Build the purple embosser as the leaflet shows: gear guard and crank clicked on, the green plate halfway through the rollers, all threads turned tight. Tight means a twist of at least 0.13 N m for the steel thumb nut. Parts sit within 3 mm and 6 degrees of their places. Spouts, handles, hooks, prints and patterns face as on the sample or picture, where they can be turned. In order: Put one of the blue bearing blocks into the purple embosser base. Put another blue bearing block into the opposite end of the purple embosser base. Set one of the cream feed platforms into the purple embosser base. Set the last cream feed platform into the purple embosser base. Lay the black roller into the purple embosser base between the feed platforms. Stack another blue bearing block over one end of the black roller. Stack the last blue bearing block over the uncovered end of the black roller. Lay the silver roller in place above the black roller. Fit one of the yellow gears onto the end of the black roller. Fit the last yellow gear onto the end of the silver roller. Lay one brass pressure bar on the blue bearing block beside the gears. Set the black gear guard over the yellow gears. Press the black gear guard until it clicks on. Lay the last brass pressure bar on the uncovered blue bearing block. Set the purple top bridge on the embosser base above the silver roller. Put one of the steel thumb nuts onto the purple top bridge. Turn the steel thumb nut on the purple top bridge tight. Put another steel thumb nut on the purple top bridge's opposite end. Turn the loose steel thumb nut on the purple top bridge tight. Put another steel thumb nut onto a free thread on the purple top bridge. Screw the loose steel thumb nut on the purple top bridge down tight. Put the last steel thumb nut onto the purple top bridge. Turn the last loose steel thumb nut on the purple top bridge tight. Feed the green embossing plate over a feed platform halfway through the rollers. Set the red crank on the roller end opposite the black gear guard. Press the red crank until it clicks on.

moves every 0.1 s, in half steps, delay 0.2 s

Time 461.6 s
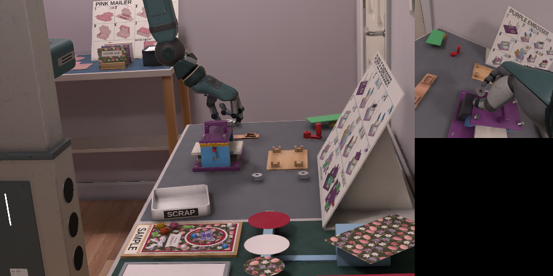C517 R501620677511596525590501457023t515520624i516572625m506544569e445485675

Rt499502500m500500502
hold
R500494500
R500482500
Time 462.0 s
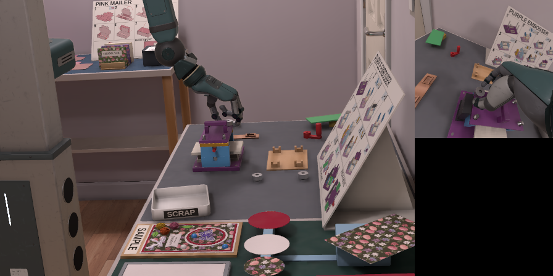C517 R501620677511596525590501457020t515522624i516572625m506544573e445485675

R499466499
R499448499
R500446497t500499500i500501500
R504462487497500500500
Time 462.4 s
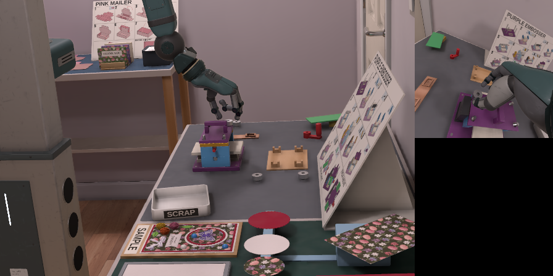C517 R501615677511596525590501457020t515522624i516572625m506544574e443482675

R509480470496500502500
R517492447492500503500
R522498427487500502500
R525500413484500502500
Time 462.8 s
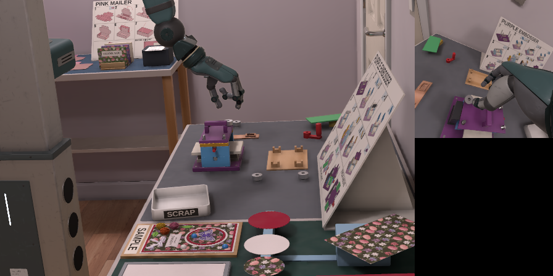C517 R503607670510597521590500457022t515521624i516572625m506544574e437475673

R529500406484498502500
R529500403483498503500
R527498402485498505500
R527500402485496505500
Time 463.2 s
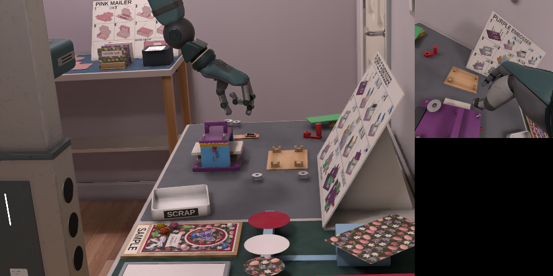C517 R509607651508599510591497458022t515521624i516572625m506544574e438478665

R524504410485496505500
R519514427489496503500
R513528449490498502500
R506552470
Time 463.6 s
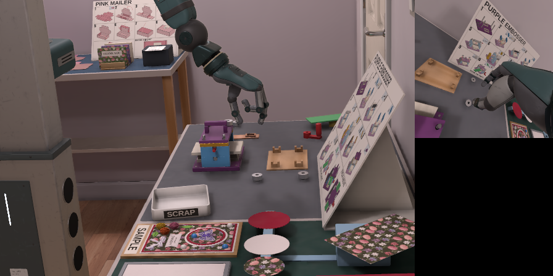C517 R513608634505600501592496460022t515521624i516572625m506544574e439481659

R502572486497500500500
R500582494
R499576499
R500556500
